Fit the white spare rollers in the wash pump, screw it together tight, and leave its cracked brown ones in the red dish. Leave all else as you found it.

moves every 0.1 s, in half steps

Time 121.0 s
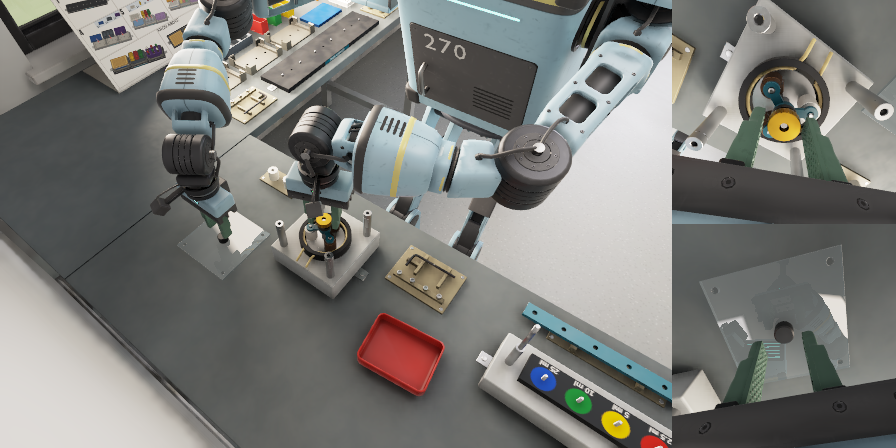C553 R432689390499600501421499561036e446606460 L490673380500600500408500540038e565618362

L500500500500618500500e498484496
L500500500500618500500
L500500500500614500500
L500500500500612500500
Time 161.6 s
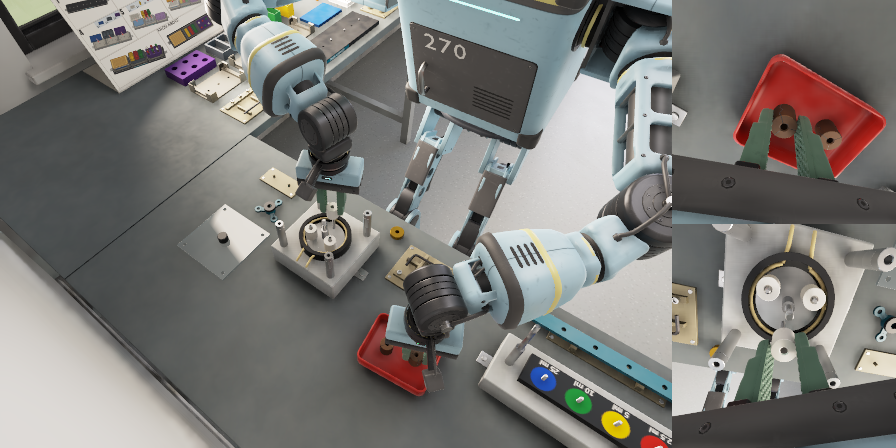C553 R492671386499600501402499522023e454593447 L530693320500600500403500525023e602625343

R502516499 L500516500
R500508500 L500508500
hold
hold
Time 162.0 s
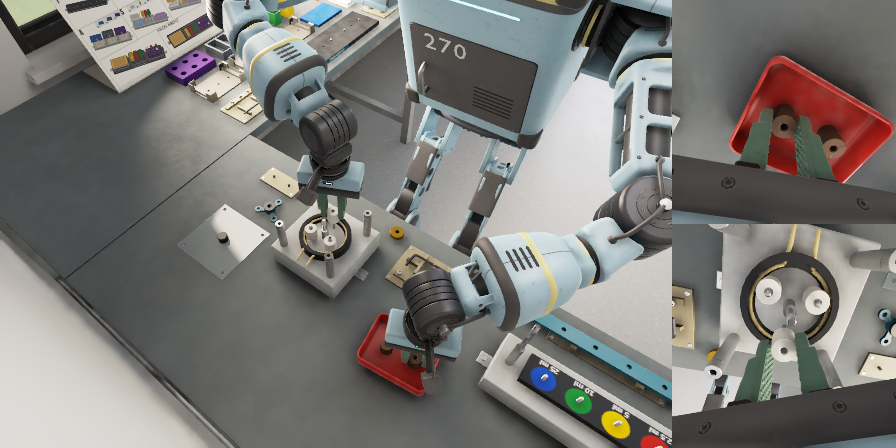C553 R493673386499600500402499522023e454594447 L530695320500600500403500525023e602626344

hold
R500514500 L500500500500500500513
R500526500
R500530500
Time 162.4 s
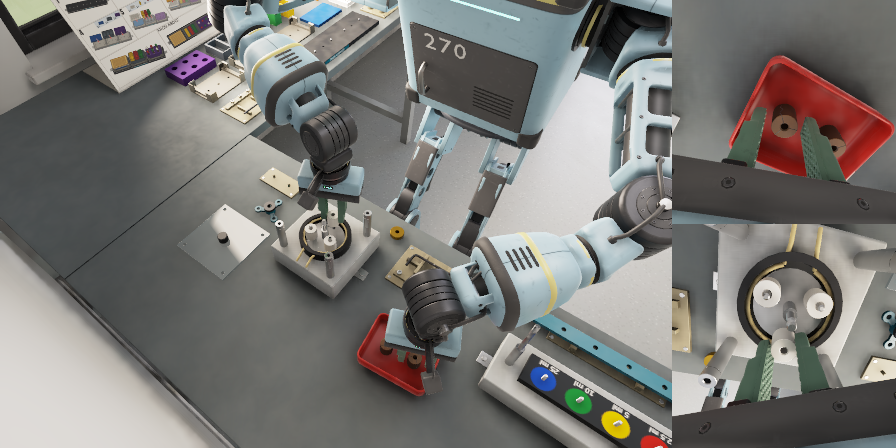C553 R493677386499600500402499522023e454596446 L530695320500600500403500525036e602626344

R500526500
R500520500
R500514500
R500508500
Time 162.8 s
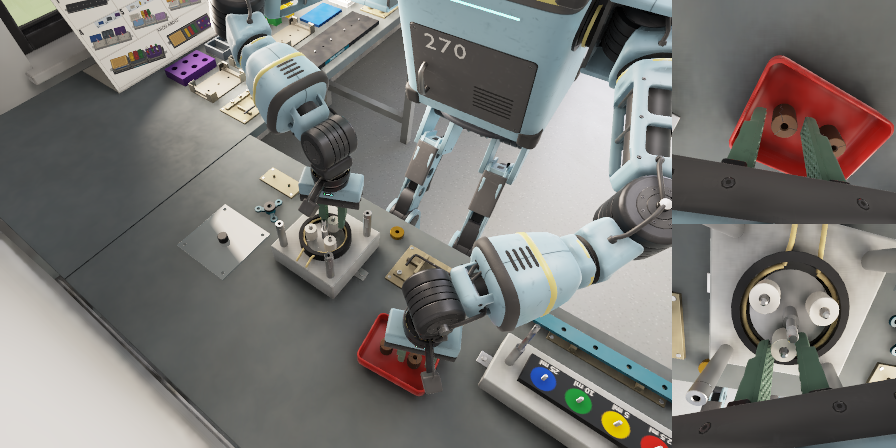C553 R493681386499600500402499522023e454599446 L530695320500600500403500525036e602626344

hold
hold
R500500500500500500513
hold
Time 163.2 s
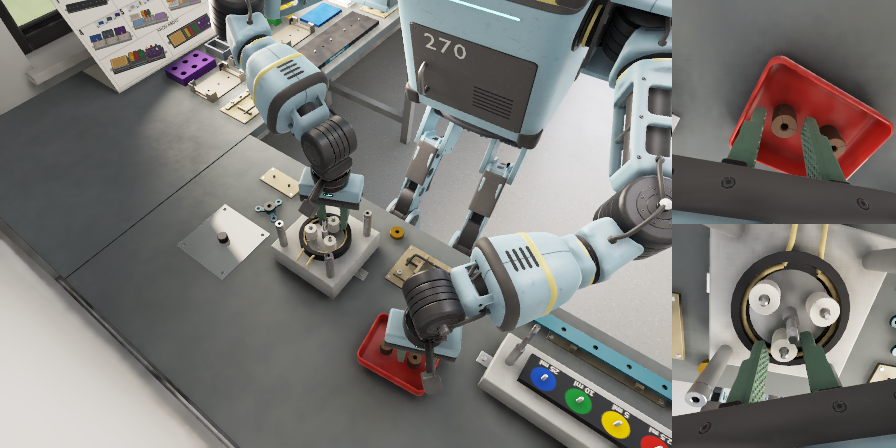C553 R493681386499600500402499522036e454599446 L530695320500600500403500525036e602626344

hold
hold
R500486500 L500486500
R500462500 L500458500
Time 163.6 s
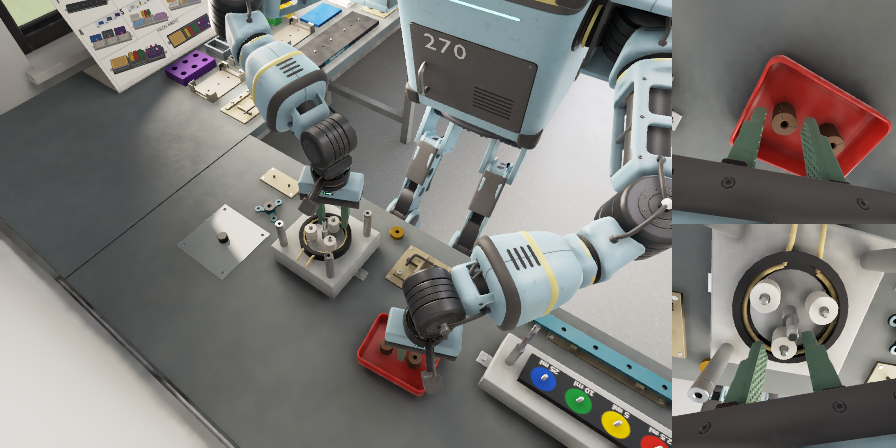C553 R493679386499600500402499522036e454598446 L530693320500600500403500525036e602625344

R498442501e496462509 L499442512500504500506
R496434502e495458512 L499444532500510500500e514472488
R480446509500514500490e487468523 L500460555500518500500e515480490
R452468521500536500500e476480540 L499480571502526499500
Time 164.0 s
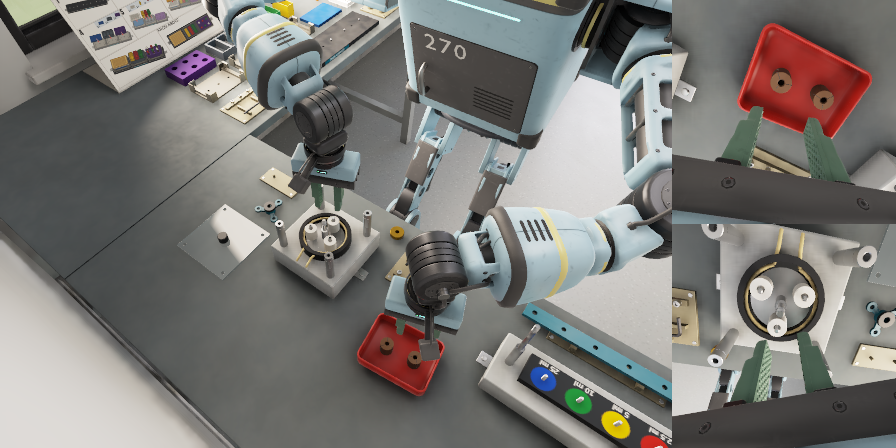C553 R489667387499600500405499530026e452591449 L530682329500600500406500535042e605620341

R426484531500554500500e467488556 L499494582502532499500
R413496538500562500500e465494562 L497498590500534500500
R414508539502566499500 L497500592500532500500
R421518538500566500500 L499498591500532500500
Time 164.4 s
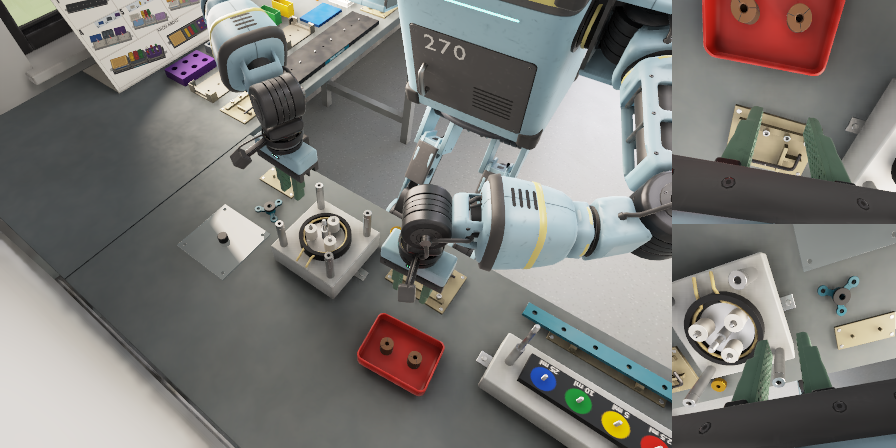C553 R471667396499600500429499571026e445590462 L529681349500600499418500557042e606621341

R430532538500566500500 L499498591502534499500
R441546538500566500500 L497500592502534499500
R447554537500566500500 L497500590500532500500e474502507
R451558536500564500500 L498498590500532500500
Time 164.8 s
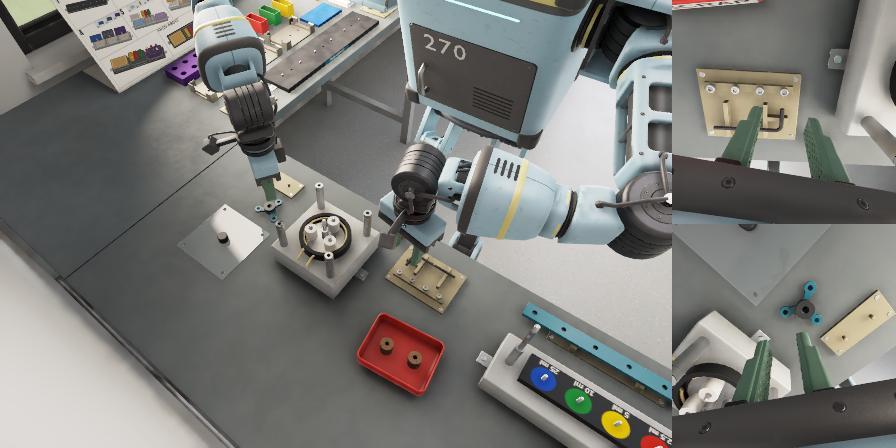C553 R458677404500600500472500596026e441594472 L529681369500600499435500576042e602623343

R452558537501564502500 L498498590502532499500
R452558537501566502500e493522529 L497500592502534499500
R462546527500550500500e495514521 L498504581500530500500
R484522513500524500500 L499514557500520500500
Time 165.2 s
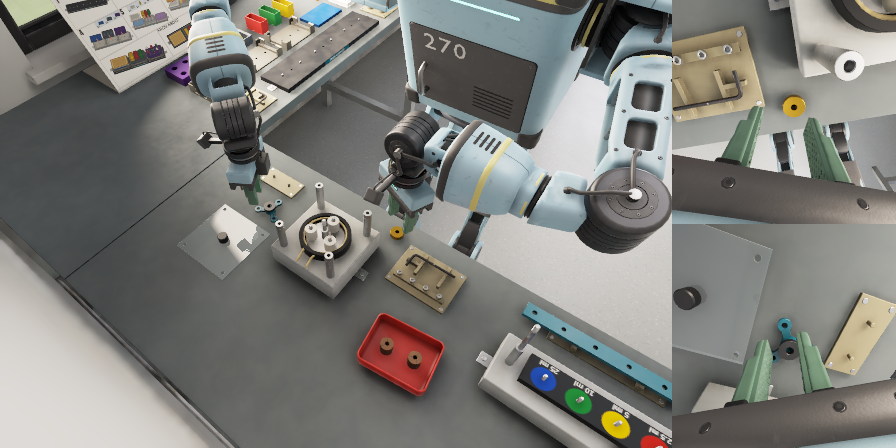C553 R449688411500600501513499599026e439599478 L528682387500600500454500589042e594624346

L500528534502512499500
R501496497 L500536513
L499532503
L499516498
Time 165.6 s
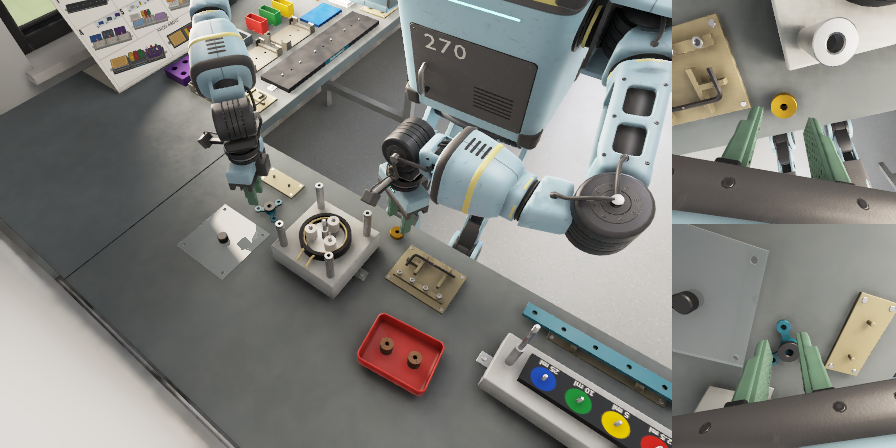C553 R450688411499600501514499599026e439599478 L528688390500600500457500590042e592628348

hold
hold
hold
R500522500 L501520502
R500542500 L501540502
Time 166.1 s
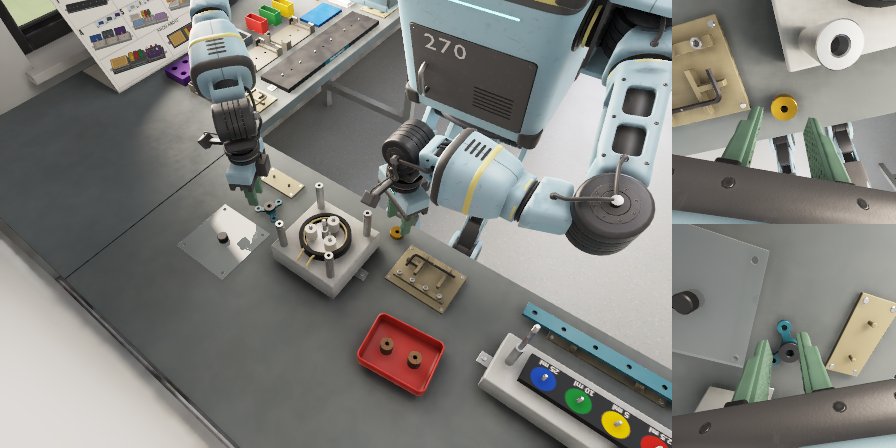C553 R450689411499600501514499599026e439600478 L528690390500600500457500590042e592629348

R500544500 L500542500
R500534500 L499532498
R498528501 L500526500
R500520500 L500518500
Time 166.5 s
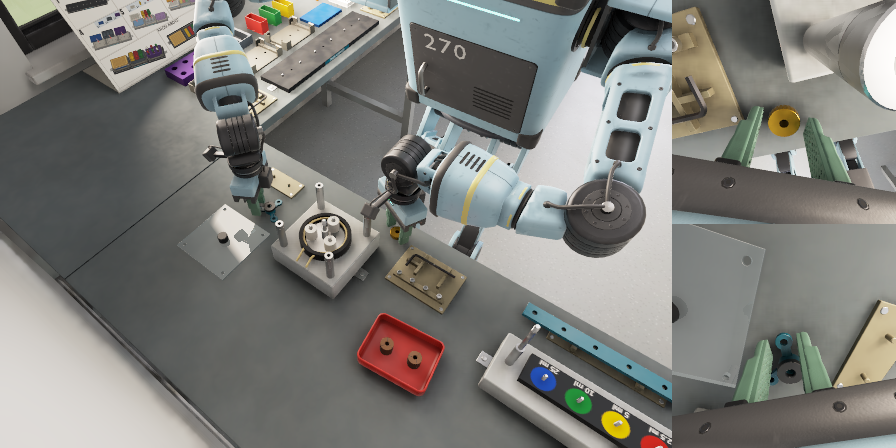C553 R449698411499600501514499599026e440605476 L528698390500600500457500590042e593633350

L500510500
hold
R500500500
hold
R500500500500500500474 L500498500500500500460
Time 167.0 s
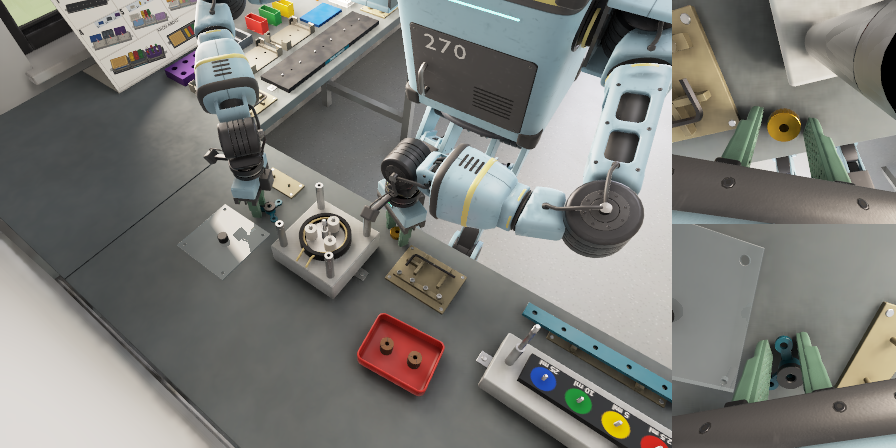C553 R450699411499600501514499599026e440605476 L528699390500600500457500590042e593634350

R500500500 L500500500500500500460
L500500500500500500464
hold
R500498500
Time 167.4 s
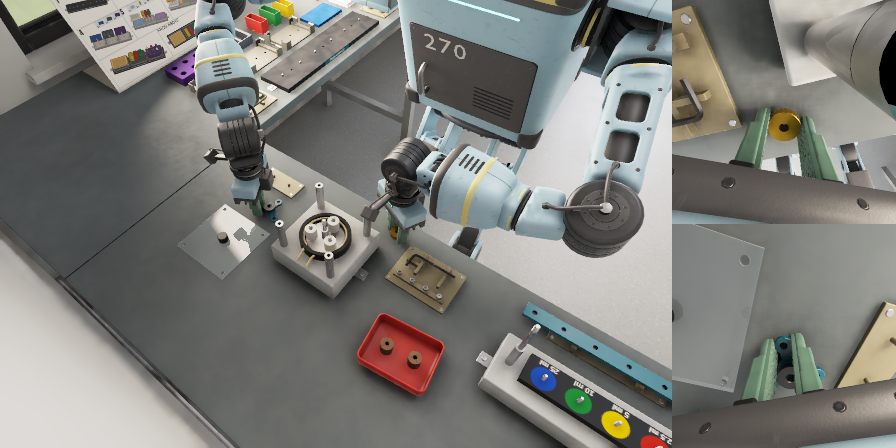C553 R450699411499600501514499599016e440605476 L528699390500600500457500590028e593634350

R500486500
R500468500
R500446500
R500430500
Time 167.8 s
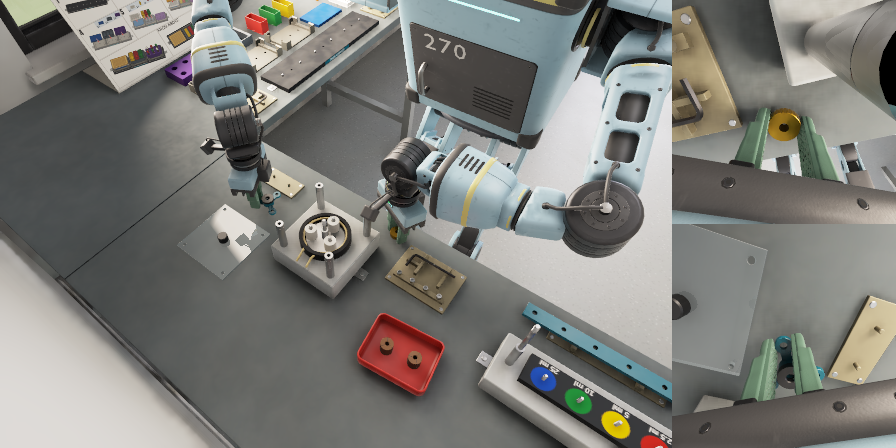C553 R449690411499600501514499599016e439602478 L528699390500600500457500590028e593634350

R502418499e497456515
R505412497e500454513 Le498494496
R516412487e503460501
R531420474e508460485
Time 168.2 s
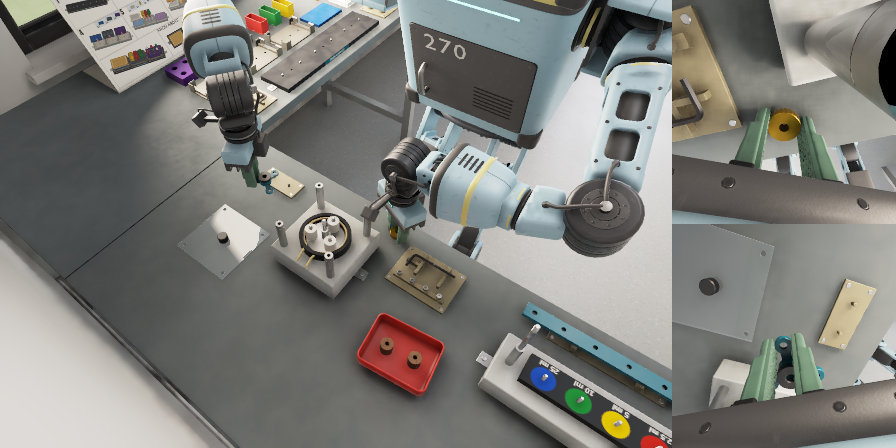C553 R452671409499600500514500599016e439593480 L528699390500600500457500590028e593633349

R551438459
R563458448
R566478442
R564492438
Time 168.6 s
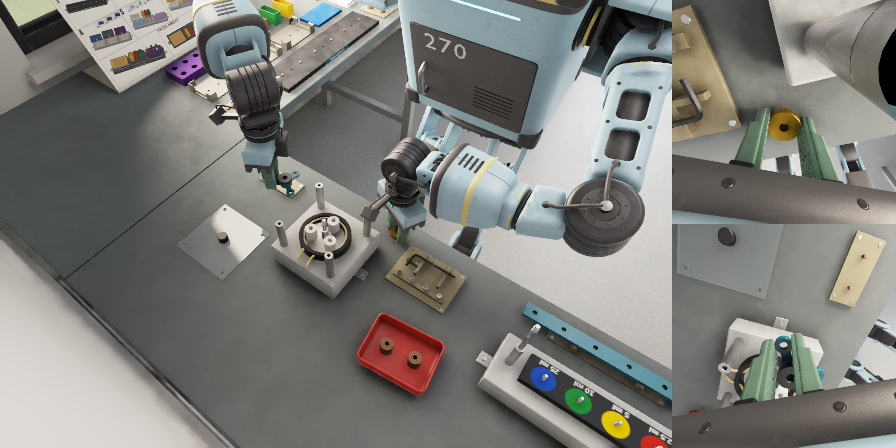C553 R465663397499600501514499599016e443588469 L528699390500600500457500590028e593633350

R566500437
R566502437
R560504443e536500435
R551512452e532502446
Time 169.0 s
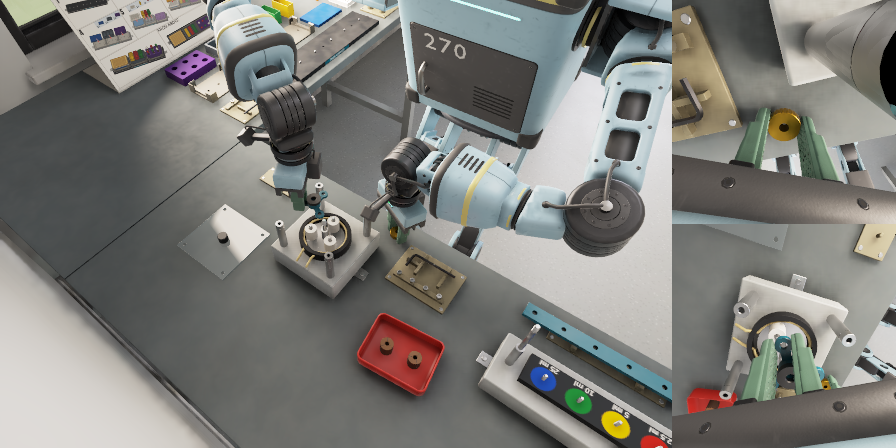C553 R479664384499600501514499599016e450588453 L528699390500600500457500590028e593633350

R531524470
R512532489
R501520497
R498506501
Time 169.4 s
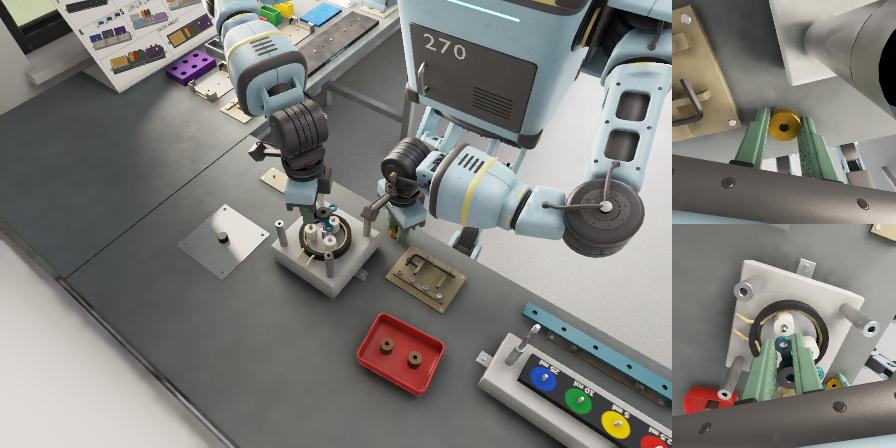C553 R482669381499600501514499599016e453591448 L528699390500600500457500590028e593633349

hold
R500500500
hold
R500506500
R500512500500502500500
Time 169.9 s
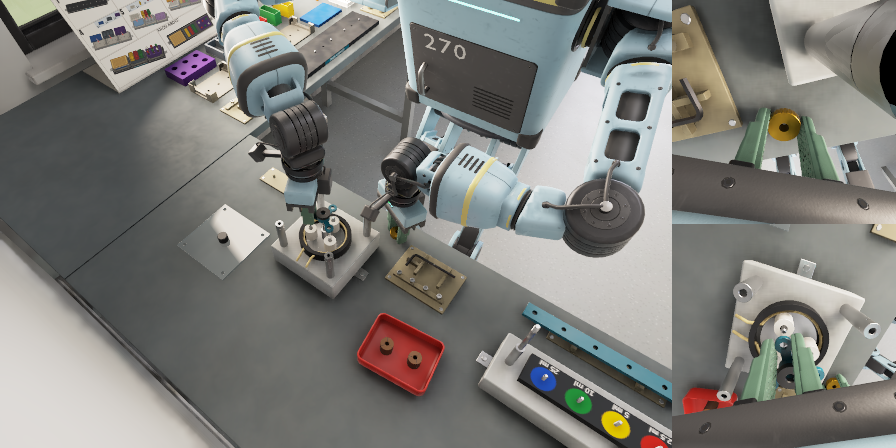C553 R482670382499600501514499599016e453591448 L528699390500600500457500590028e593633350

R500514500
R500510500
R500510500
R500512500
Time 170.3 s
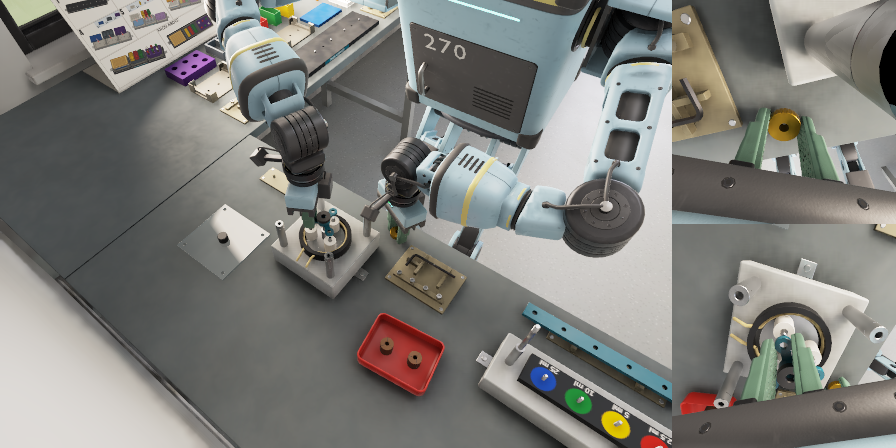C553 R482672382499600501515499599016e453593447 L528699390500600500457500590028e593633350

R500514500
R500516500
R500514500
R500512500
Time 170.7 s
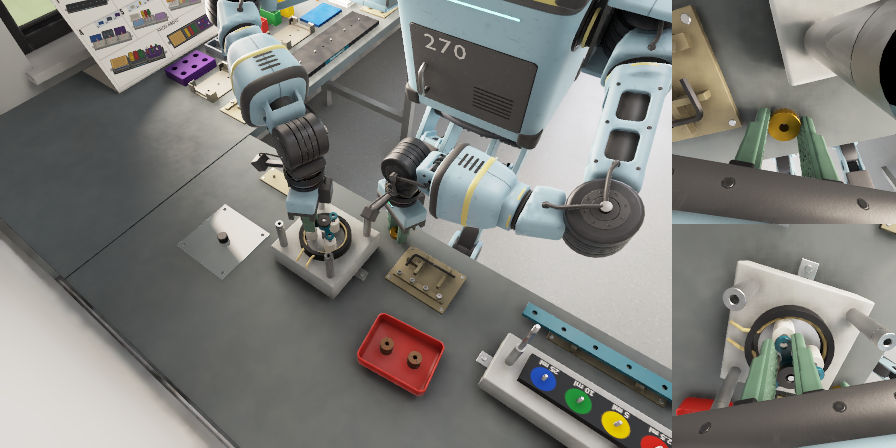C553 R482675382499600501515499599016e453595447 L528699390500600500457500590028e593633350

R500510500
R500510500
R500510500
R500508500
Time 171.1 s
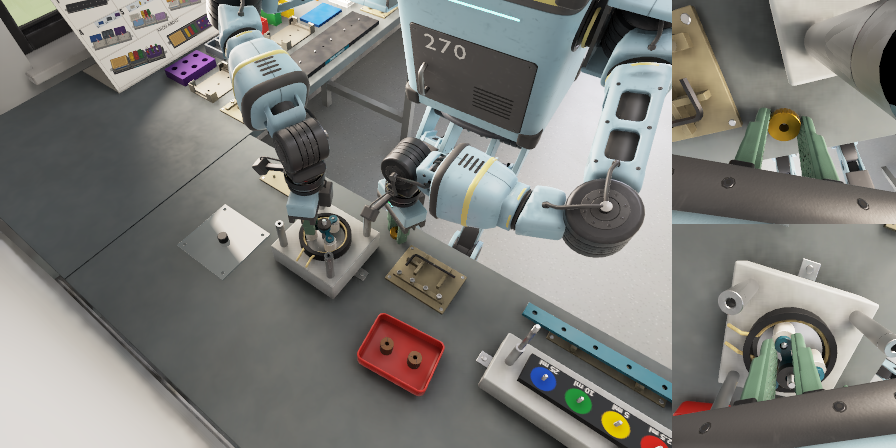C553 R482678382499600501515499599016e454596447 L528699390500600500457500590028e593633350

R500504500
R500502500
hold
hold
R500500500500500500510
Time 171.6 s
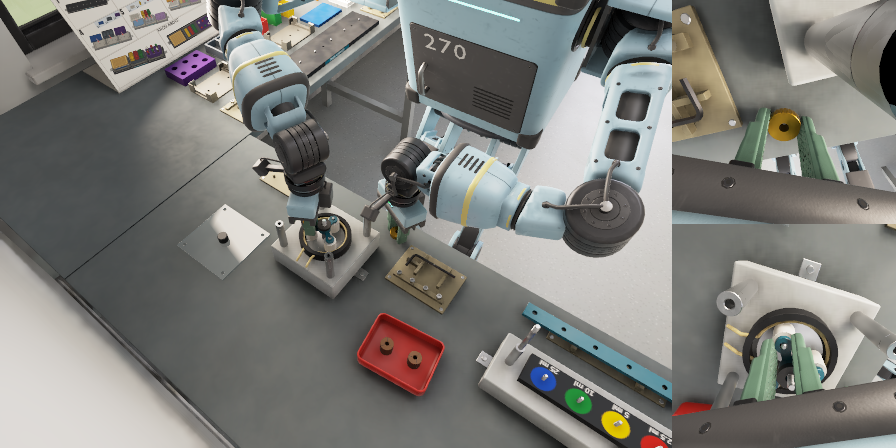C553 R482678381499600501515499599016e454596447 L528699390500600500457500590028e593633350

hold
hold
hold
R500496500 L500496500
R500474500 L500472500
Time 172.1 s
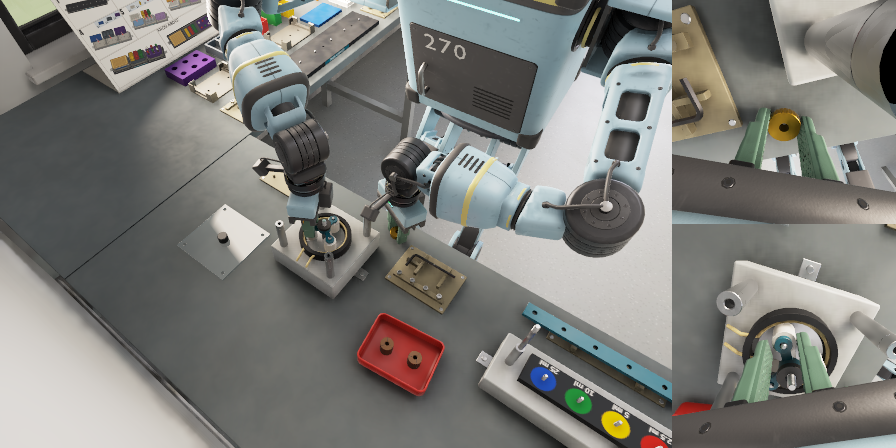C553 R482678382499600501515499599026e454596447 L529699390500600500457500591028e593633349

R498450501500500500510 L500444500500494500500
R486442503500494500500 L499422498500466500500
R469450505500486500500 L500412500500436500500
R438470511500470500500 L496410500500422500500e490470494
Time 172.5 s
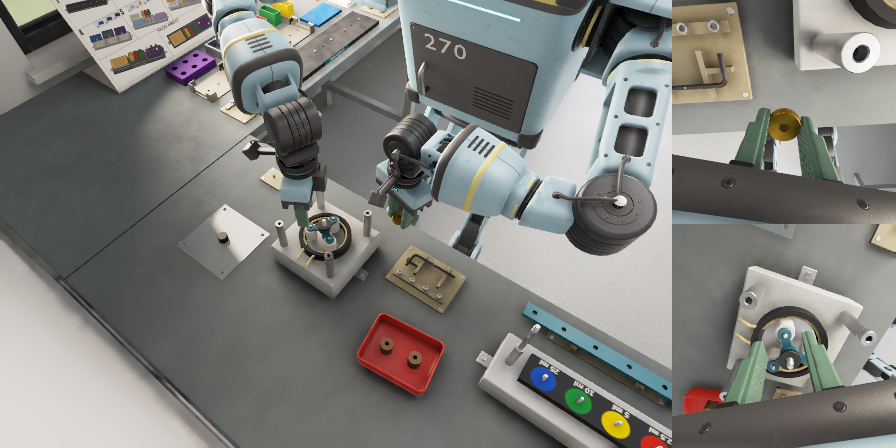C553 R479667382499600500510500600036e452591450 L528683390500600500436500577028e592628347

R411492516500456500500 L487414498499418498500e482468496
R402510516500450500500 L463420490499416498500e466472505
R407520516500450500500 L441430484500414500500e455474513
R416532513500450500500 L427456478500414500500e450480520
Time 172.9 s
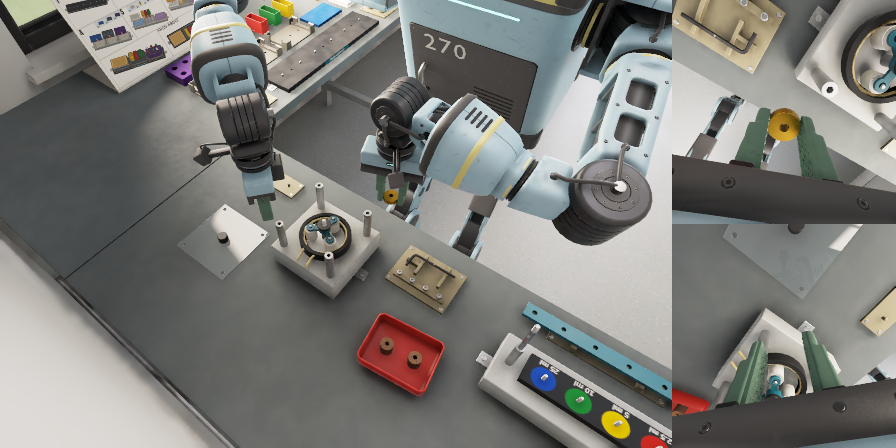C553 R459668386499600501474499597036e447593458 L521665388500600500403500523028e585621348

R424540511500448500500 L420484475500416500500e448492526
R429548511500448500500 L416498475500418500500e446496531
R429550511498448501500 L413500474499416503500
R431550512499448503500 L411500473499416503500
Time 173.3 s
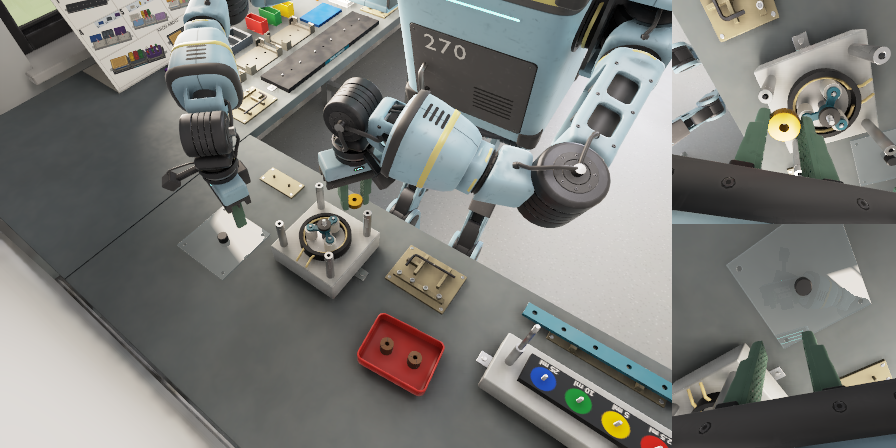C553 R442677388499600500439499579036e445600461 L503663382501600500408501460028e573620355

R438552511501452502500 L419502476498422501500
R455546506500468500500 L450502484498452501500
R479540502498484501500 L483502493
R496524500
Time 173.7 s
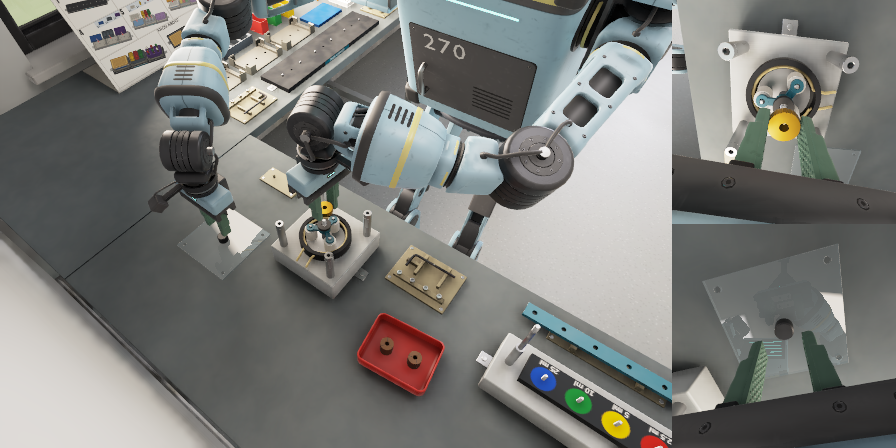C553 R432688390499600500421499562036e445607461 L491663379501600500430501429028e565619362

hold
L502502499500500500500
L500502500
hold
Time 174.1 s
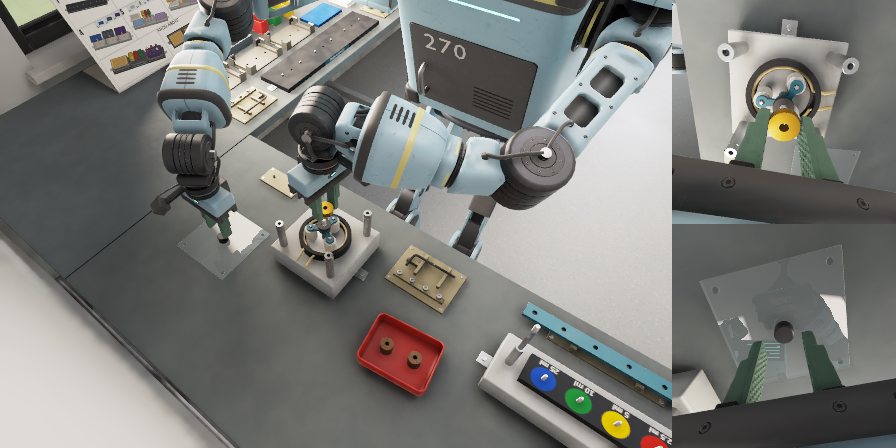C553 R432689390499600500421499561036e445607461 L491664379500600500429500429028e565619361

hold
L499514503
L496528505
L496532505
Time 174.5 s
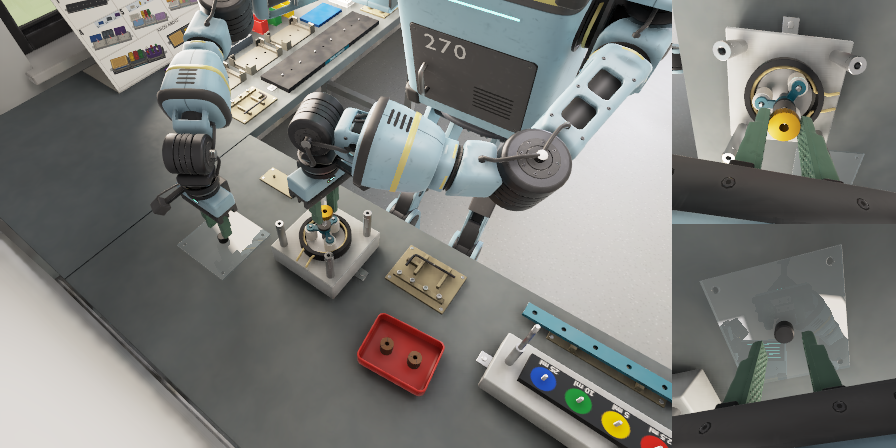C553 R432689390499600500421499561036e445607461 L491667379501600500429501429028e565621362

L495526503
L496520502
L499514503
L500512500
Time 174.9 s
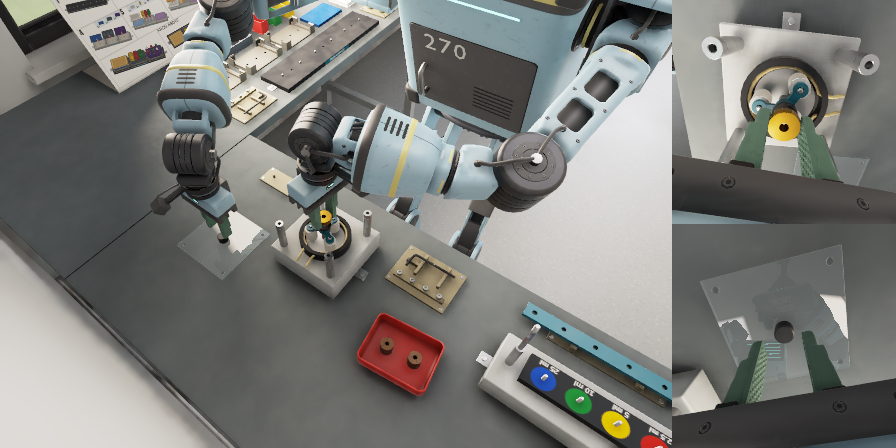C553 R432689390499600500421499561036e445607461 L490672380500600500429500429028e565623363

L500510500
hold
hold
L500502500500550500500e500486496
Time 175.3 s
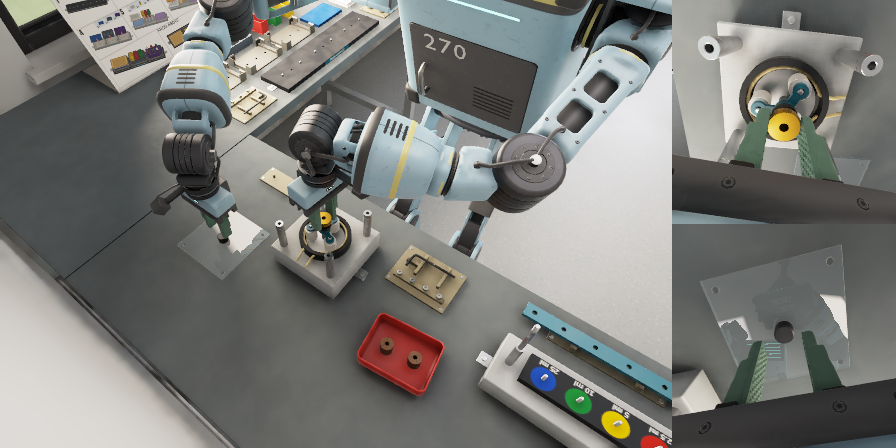C553 R432689390499600500421499561036e445607461 L490673380500600500426500433028e565624363

L500502500500600500500
L500502500500616500500
L500502500500618500500
L500502500500618500500e501484493
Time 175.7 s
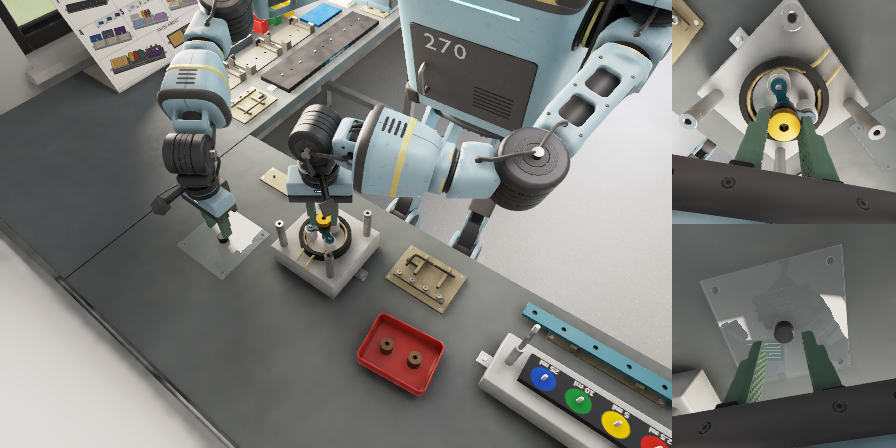C553 R432689390499600500421499561036e445607461 L490673380500600500401500515028e565620362

L500502500500618500500
L500502500500618500500
L500502500500618500500
L500502500500616500500e501486497
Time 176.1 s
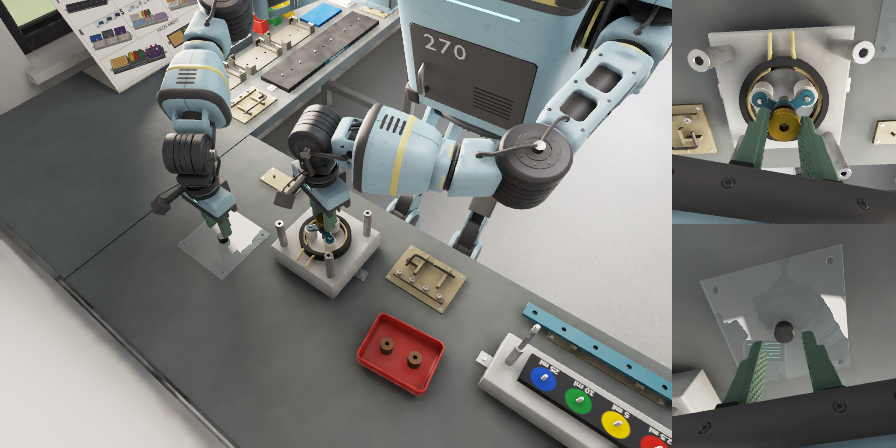C553 R432689390499600500421499561036e445607461 L490673380500600500450500587028e565618362

L500502500500614500500
L500502500500612500500
L500502500500612500500
L500502500500612500500e501488497
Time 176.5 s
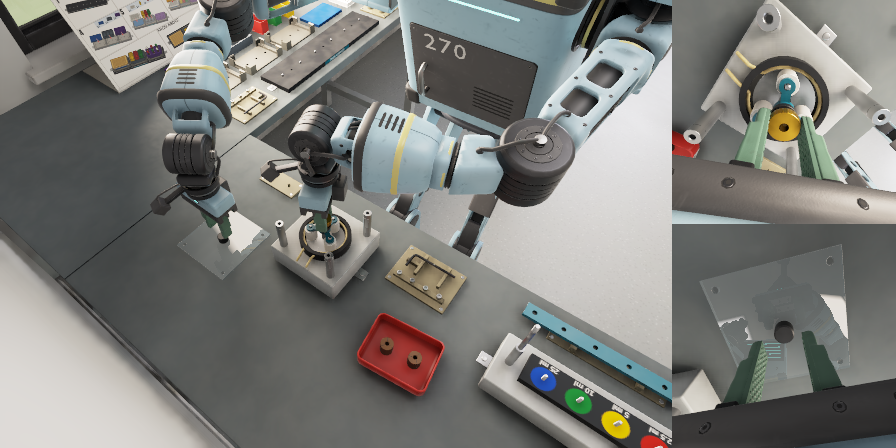C553 R432689390499600500421499561036e445607461 L490673380500600500533500595028e565616361

L500502500500612500500
L500502500500612500500
L500500500500614500500
L500500500500614500500e501490497
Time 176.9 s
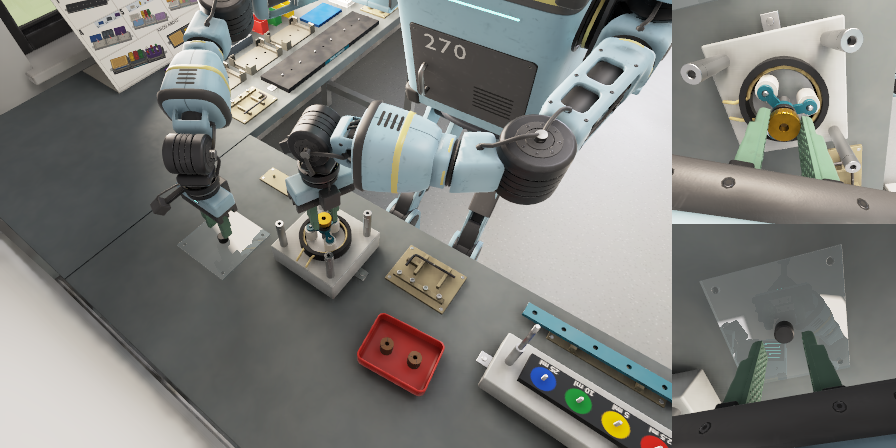C553 R432689390499600500421499561036e445607461 L490673380500600500593500537028e565614361

L500500500500612500500
L500500500500614500500
L500500500500614500500e500492500
L500500500500612500500
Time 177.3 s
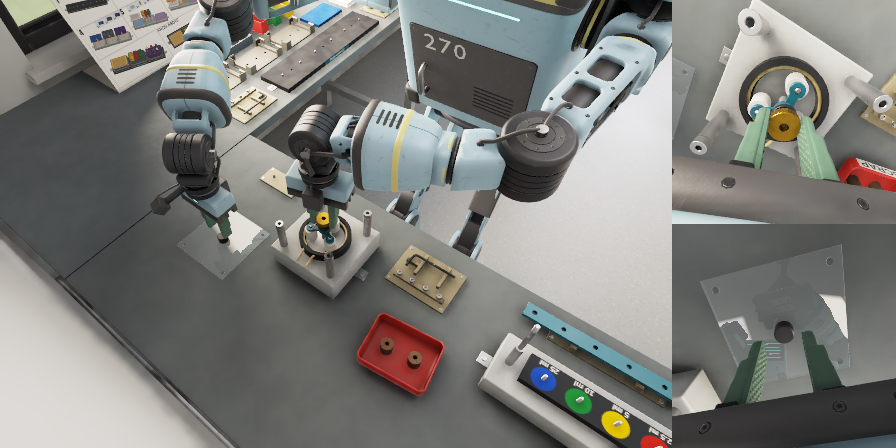C553 R432688390498600500421499561036e445607461 L490673380500600500589500454028e564612361

L500500500500612500500
R500502500 L500500500500612500500e499494498
L500500500500612500500
L500500500500598500500
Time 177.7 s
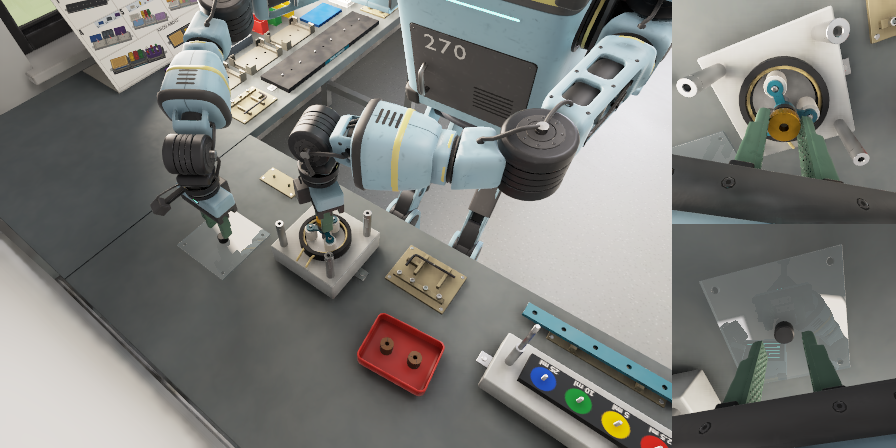C553 R432689390499600500421499561036e445607461 L490673380500600500525500403028e564611360

L500500500500556500500
hold
L500500500500502500500
hold
L500502500500500500510
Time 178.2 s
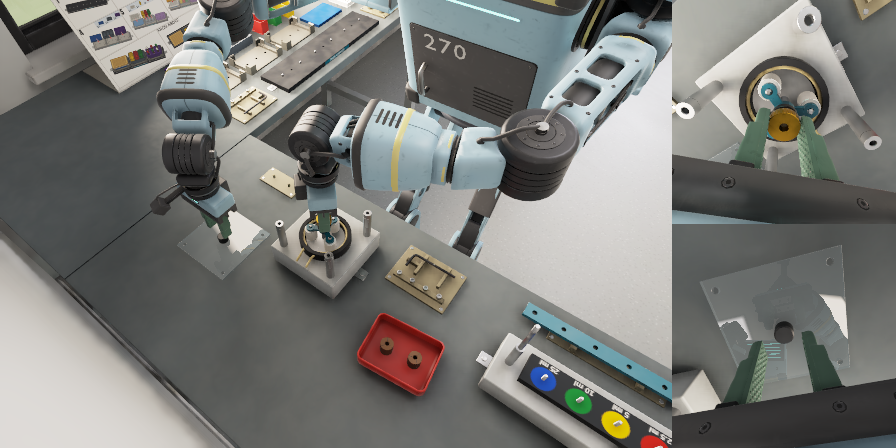C553 R432689390499600500421499561036e445607461 L490673380500600500510500400028e564611360

hold
hold
L500500500
L500500500500486500500
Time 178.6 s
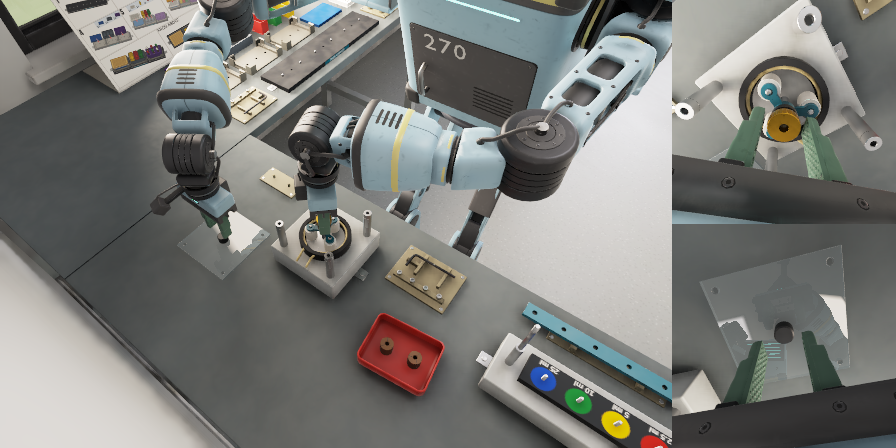C553 R432689390499600500421499561036e445607461 L490673380500600500510500400038e564611360

L500500500500444500500e500496500
L500500500500404500500
L500498500500390500500
L500500500500388500500e500504500
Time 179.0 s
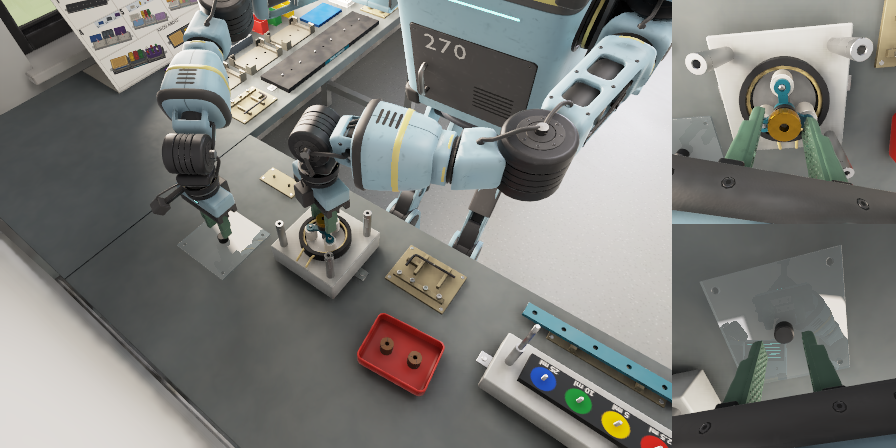C553 R432689390499600500421499561036e445607461 L490673380500600500565500424038e564611361

L500500500500388500500
L500500500500386500500
L501500502500388500500e500504500
L500500500500388500500
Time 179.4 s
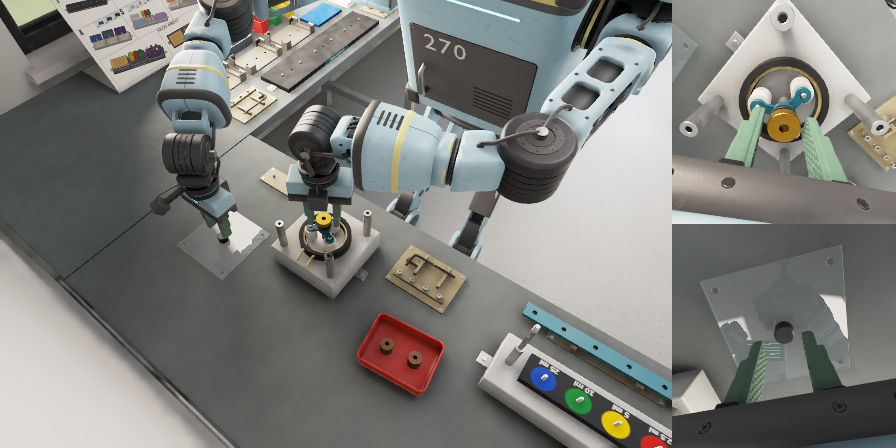C553 R432689390499600500421499561036e445607461 L490673380500600500600500499038e564613361

L500500500500388500500
L500500500500386500500e501506502
L500500500500386500500
L500500500500388500500
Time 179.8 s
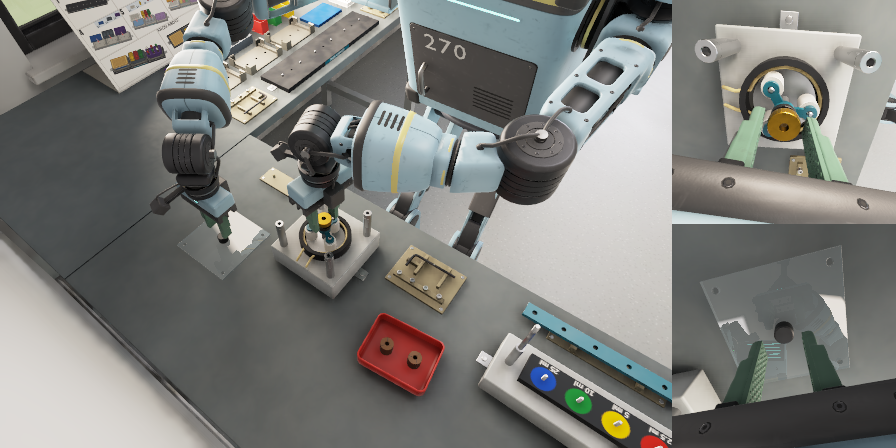C553 R432689390498600500421499561036e445607461 L490673380500600500566500576038e565614361

L500502500500388500500e503506501
L500500500500388500500
L500500500500388500500
L500500500501388502500e503510501
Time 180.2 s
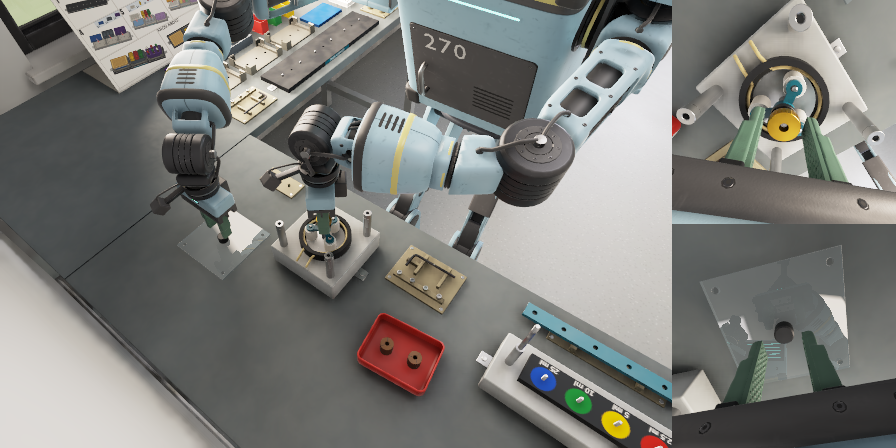C553 R432689390499600500421499561036e445607461 L490673380500600500486501599038e565616361

L500500500501388502500
L500500500500388500500
L500502500502386499500e499510503
L500500500500384500500
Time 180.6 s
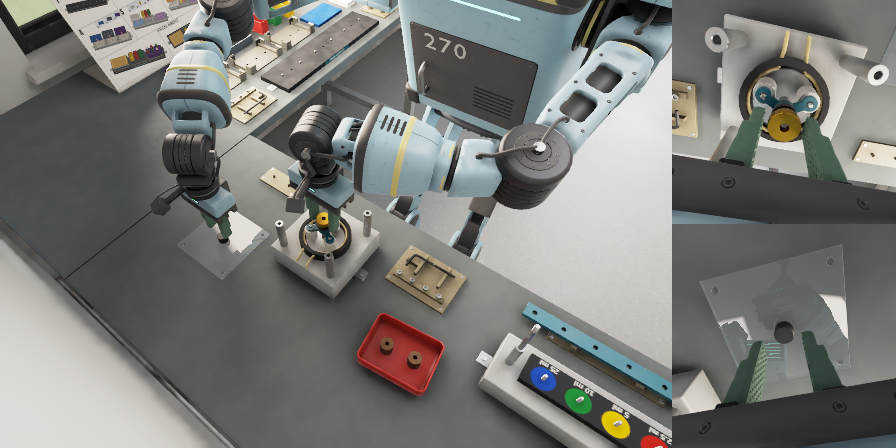C553 R432689390499600500421499561036e445607461 L490673380500600500416500554038e565618362

L500500500500382500500
L500500500500382500500e501512502
L500500500500382500500
L500500500500382500500
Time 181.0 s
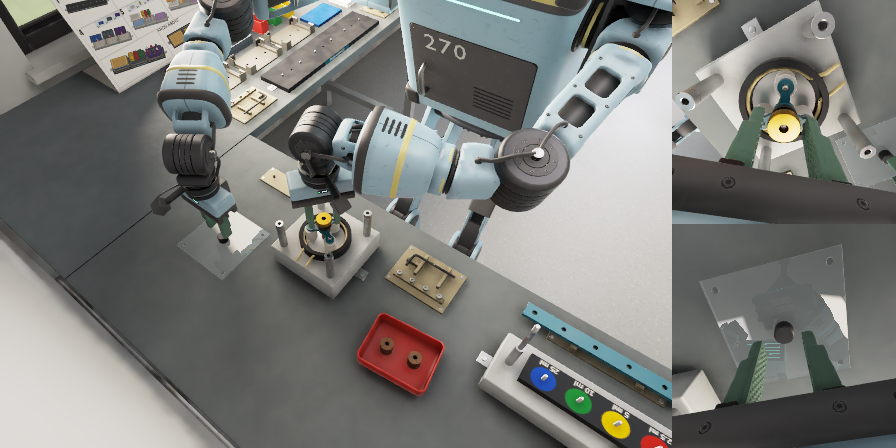C553 R432689390499600500421499561036e445607461 L490673380500600500405500468038e565621362

L501500502500400500500e500510504
L500500500500446500500
L500500500500484500462
hold
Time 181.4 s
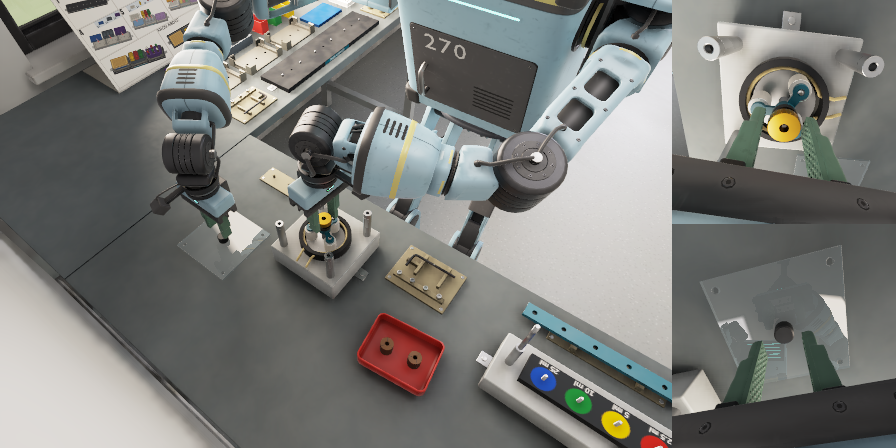C553 R432689390499600500421499561036e445607461 L490673380500600500430500429030e565623363

hold
L500500500500502500500
L500500500500520500500
L500500500500566500500
